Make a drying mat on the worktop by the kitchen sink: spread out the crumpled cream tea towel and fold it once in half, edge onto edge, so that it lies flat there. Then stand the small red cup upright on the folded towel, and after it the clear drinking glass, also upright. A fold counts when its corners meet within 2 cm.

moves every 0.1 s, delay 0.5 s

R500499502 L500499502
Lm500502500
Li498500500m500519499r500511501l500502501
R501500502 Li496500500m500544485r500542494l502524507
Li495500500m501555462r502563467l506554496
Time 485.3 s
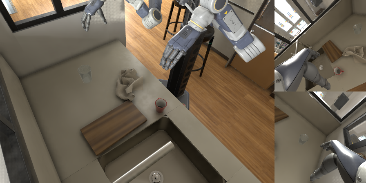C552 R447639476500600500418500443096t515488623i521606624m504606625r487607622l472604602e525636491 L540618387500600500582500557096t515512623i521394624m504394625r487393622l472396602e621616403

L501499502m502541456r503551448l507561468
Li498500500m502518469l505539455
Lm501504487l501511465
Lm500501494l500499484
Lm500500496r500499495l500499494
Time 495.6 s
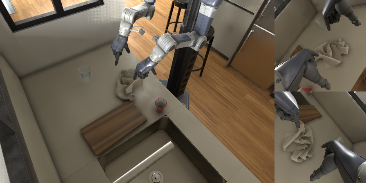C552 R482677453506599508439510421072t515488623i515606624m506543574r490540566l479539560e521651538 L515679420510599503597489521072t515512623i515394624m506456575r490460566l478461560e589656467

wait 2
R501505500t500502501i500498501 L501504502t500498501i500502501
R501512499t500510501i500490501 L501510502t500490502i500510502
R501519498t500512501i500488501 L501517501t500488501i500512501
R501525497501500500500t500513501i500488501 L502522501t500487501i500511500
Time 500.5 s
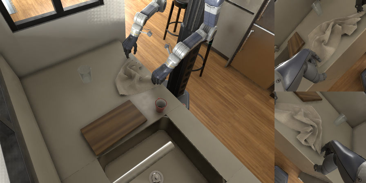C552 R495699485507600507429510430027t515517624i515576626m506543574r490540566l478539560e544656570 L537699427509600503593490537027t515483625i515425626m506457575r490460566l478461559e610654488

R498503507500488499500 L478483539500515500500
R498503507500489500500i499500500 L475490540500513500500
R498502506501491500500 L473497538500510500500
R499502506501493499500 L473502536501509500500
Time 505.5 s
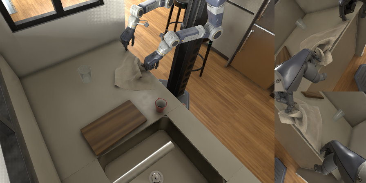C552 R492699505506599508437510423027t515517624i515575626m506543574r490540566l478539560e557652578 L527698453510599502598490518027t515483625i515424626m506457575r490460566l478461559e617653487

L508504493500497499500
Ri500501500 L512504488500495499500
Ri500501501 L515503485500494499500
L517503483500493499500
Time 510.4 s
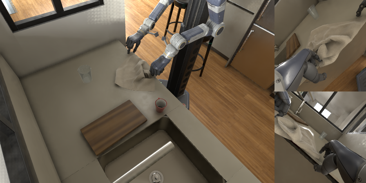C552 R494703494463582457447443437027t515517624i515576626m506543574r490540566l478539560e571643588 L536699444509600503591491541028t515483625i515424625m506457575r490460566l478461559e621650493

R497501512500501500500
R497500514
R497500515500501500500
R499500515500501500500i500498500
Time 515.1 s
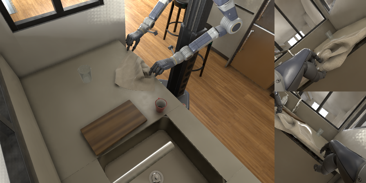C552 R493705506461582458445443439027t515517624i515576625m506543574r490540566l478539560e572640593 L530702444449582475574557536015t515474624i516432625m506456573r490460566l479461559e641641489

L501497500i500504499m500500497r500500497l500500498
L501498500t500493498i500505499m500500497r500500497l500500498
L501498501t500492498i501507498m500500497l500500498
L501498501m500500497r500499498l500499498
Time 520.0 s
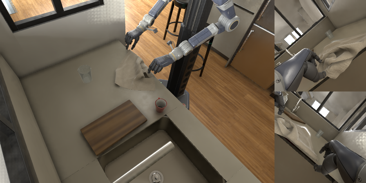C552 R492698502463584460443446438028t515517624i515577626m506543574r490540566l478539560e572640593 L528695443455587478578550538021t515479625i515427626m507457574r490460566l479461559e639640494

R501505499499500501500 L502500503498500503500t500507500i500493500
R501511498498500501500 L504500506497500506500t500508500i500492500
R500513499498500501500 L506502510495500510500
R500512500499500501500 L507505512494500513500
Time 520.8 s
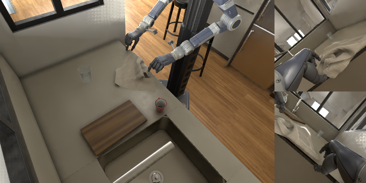C552 R492702501462582458444443439028t515517624i515577626m506543574r490540566l478539560e571641591 L531695447446580473571561535038t515490625i515416626m507457574r490460566l479461559e643638493

R508501505 L498516504496500508500e485513489
R507501504 L498511501497500505500
R504501503i500498500 L499506500
L500502500500500501500
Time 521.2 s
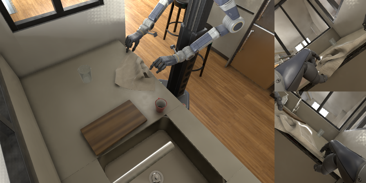C552 R493705502462582458444443439028t515517624i515577626m506543574r490540566l478539560e572642590 L532701451431563465557577528039t515490625i515416626m507457574r490460566l479461559e642640488

Ri500497500
Ri500496499
Lt501504500i500497500
L499502499498500504500
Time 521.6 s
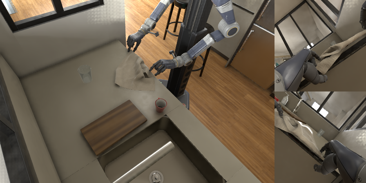C552 R495705503461582458444443439028t515517624i515578626m506543574r490540566l478539560e574640591 L531705451427557463552582525039t515490625i515416626m507457574r490460566l479461559e637645484

L498504498496500508500t500503500
L494505495496500507500
Ri501497500 L491504493497500505500
L489502493
L488500492500500501500
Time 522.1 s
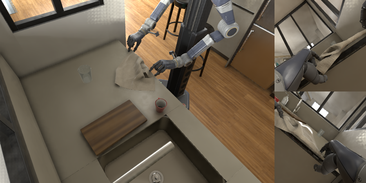C552 R495705503462582458444443439028t515517624i515577625m506543574r490540566l478539560e574640591 L531705451426557463551582525042t515492625i515414626m507457574r490460566l479461559e635646484

L489500493
R500500499 L492499494t500497500i500502500
R500497497i500497501 L496498497i500503500
R498494494 L499497499t500498500i500502500
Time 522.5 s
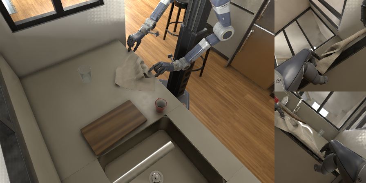C552 R495705503461582458444443439027t515517624i515576625m506543574r490540566l478539560e574640591 L527707448421547461542588520044t515494625i515413626m507457574r490460566l479461559e628649481

R494495492 L501497500t500497500i500504500
R490498491i500498500 L501496500t500497500i500504500
R492499494t500503500i500499500 L501496501t500497500i500504500
R496498498t500504500i500497500 L502496501t500497500i500504500
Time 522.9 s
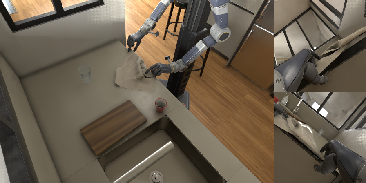C552 R495705503462582458444443439027t515517624i515576625m506543574r490540566l478539560e574640591 L524707446421547461542588521042t515493625i515414626m507457574r490460566l479461559e626651481

R498497500t500502500i500496499 L503497502t500497500i500505500
R498497500t500506499i500491498m500500498r500500499l501500498 L505498503t500493500i500505500
R498498499t499505500i499497500m500501500r500500501l501500500 L506498504t500496500i500505500
R499498499i499497500r500500501 L506499504t501496500i500506500
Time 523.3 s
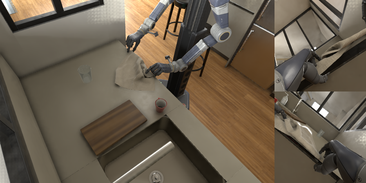C552 R492703500462582458444443439026t515517624i516573626m506543574r490540566l478539560e571642589 L524705446421547461542588521037t515489625i515419626m507457574r490460566l479461559e627650481

R500498501t500503500m500500501r500500501 L506499504t500496500
R501498502t500504500i500495500 L506499504t500496500i500505500
R502498503t500505500 L505498504t500495500
R502498503i500495500 L505498504t500495500i500505500
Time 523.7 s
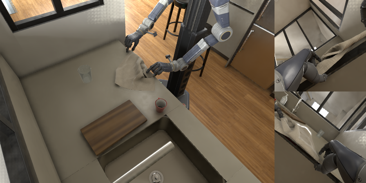C552 R491702499462582458444443439018t515523624i516567625m506543573r490540565l479539559e571643589 L526704447421547461542588521029t515484625i515424626m507457574r490460566l479461559e629649482

R502498502t500504500i500495500 L505497504t500495500
R502498502t500504500i501495500 L505497503t500495500i500506500
R501497502t500504500i501495500 L505498503t500495500
R500497501t500504500i501495500 L504498503t500495500i500507500
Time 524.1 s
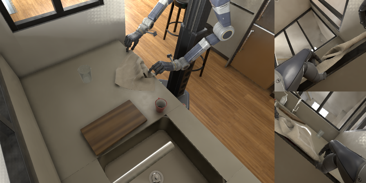C552 R491702500462582458444443439012t515527624i515565625m506543574r490540566l479539560e571642590 L528704448421547461542588521022t515480625i515430626m507457574r490460566l479461559e631648482

R499497500t500504500i500495500 L504497502t500495500i501507500
R498497499t500505500i500495500 L504496502t500495500i501507500
Rt500505500i501495499 L504496502t500495500i501507500
Rt500505500i501494499 L504497503t500494500i501507500
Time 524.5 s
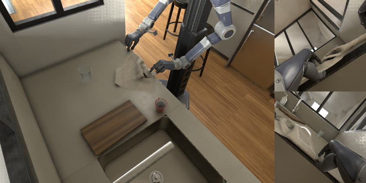C552 R492701501462582458444443439003t515533624i516558626m506543574r490540566l479539560e572641591 L530703450421547461542588521012t515473625i515437626m507457574r490460566l479461559e633647483

R500500500t500500499i501495499 L503497503t500494500i501507499
R500499500 L502497502t500494499i501506498
R500495500t500506499 L502498501t499494500
R500491500t501514497i501491497m500500498r500500498l500500498 L501499500t499494500
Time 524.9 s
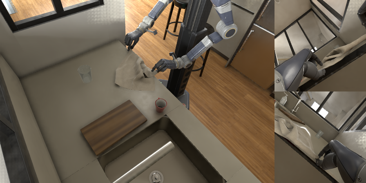C552 R491700500462582458444443439000t515537624i516553626m506543574r490540566l479539560e571641591 L532701451421547461542588521003t515468625i516443626m507457574r490460566l479461559e635646484

R500489500t501520494i502485494m500500497r500500497l500500497 Lt499493500
R500489500t502521492i503482492m500500497r500500497 Lt500491499
R500494500m500500497r500500497l501500497 L500496500t501490497i501507498m500500499
Ri503481492m500500497r500500497 L499493500t502484494i502516494m500500497r500500497l500500498
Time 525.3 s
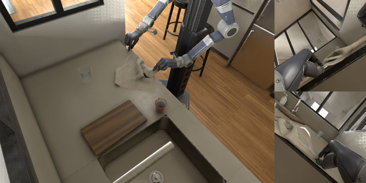C552 R491699500462582458444443439000t515536624i517550625m506543574r490540566l479539560e572641591 L533700452421547461542588521000t516463625i517449625m507457574r490460566l479461559e637645484

Rm500500497r500500497l501501498 L499492499t502477491i503522491
Rm500500497r500500497l500500498 L499493499m500500497l501500497
Rm500500497l500500498 L499495500i504520491m500500497r500500497
Rm500500497r500501497l500500498 Lm500500497l501499497
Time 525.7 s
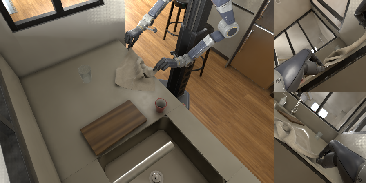C552 R491695500462582458444443439000t515539625i517552626m506543571r490540563l479539557e572640592 L533700452421547461542588521000t514460626i517447626m507457574r490460566l479461559e637644484

Rm500500497l500501498 Lm500500497r499500497
Lm500500497r499500497l500500498
R500499500m500501498r499501499l500501499 Lm500500497l500500498
R500495500l500501499 L500496500m500500497r500499497l500500498
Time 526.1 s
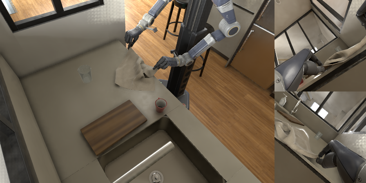C552 R491695500462582458444443439000t515539625i517552626m506543567r490540560l479540554e572640592 L533697451421547461542588521000t515461626i518449626m507457571r491460563l479461557e638643485

R499490500m500501499r500501499 L499490499l500499498
R498483499r500501499l500501499 L498483499501500498500m500499498
R498478498501500499500r500502499 L496477498502500495500r500499499l500499499
R497476498502501498500 L493474496504499492500r500499499l500499499
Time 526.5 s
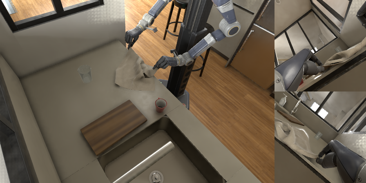C552 R491695500462582458444443439000t515539625i517552626m506544564r490541557l479540552e572640592 L533696451421547461542588521000t514460626i516448626m507457567r490460559l479460554e638643485

R496475497503501497500 L491473494506499488500m500499499
R495475496504502496500 L490473494507499486500r500499499
R494476496504502496500 L490473493508499484500r499498499
R493477497504502496500 L489474493509500484500
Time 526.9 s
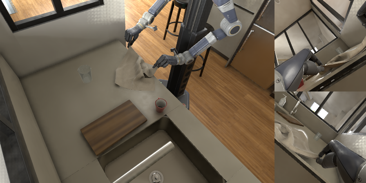C552 R490689500462583459444444439000t515539625i517552626m506545563r490542556l478542551e572640594 L532691451422549461544587522000t514460626i516448626m507456564r490459557l479459552e642640486

R494477497504502496500 L488474494509500484500
R494476496505502496500 L487474495508500484500
R494476497505502496500 L488473495508500483500
R495474498505502495500e480514486 L490472495509500483500
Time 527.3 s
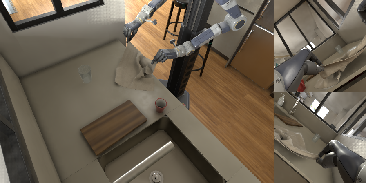C552 R489678498465586464440450438000t515539625i517552626m506545563r490543556l478542551e571641592 L528680448433566465559575530000t514460626i516448626m507455563r490458556l478459551e645636495

R497471498506502493500 L493470495509499484500
R500467499508503491500 L498467497509499485500
R503464501510503490500 L502464499509499485500e461534448
R505467503509503490500 L505467502508499487500e466530434
